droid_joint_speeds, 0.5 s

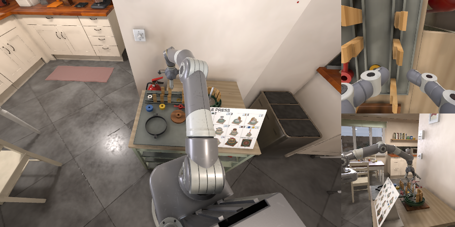R joints 20 66 19 52 -43 72 0, 794 -165 147, 5 -6 -100, 93 -37 7, 26, tips 0 -25 176, 30 125 156, 0 23 178, -30 124 157. Torso joints 828. Base. Camera 9 132 907, 55 -20 -81, -34 -94 0

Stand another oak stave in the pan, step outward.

[-0.03, 0.04, 0.01, -0.06, 0.03, 0.02, 0.04, 0.83, 0.000, 0.000, 0.000, 0.000, 0.000, 0.000, 0.000, 0.000, 0.000, 0.000, 0.000, 0.000, 0.000, 0.000, 0.000, 0.000]
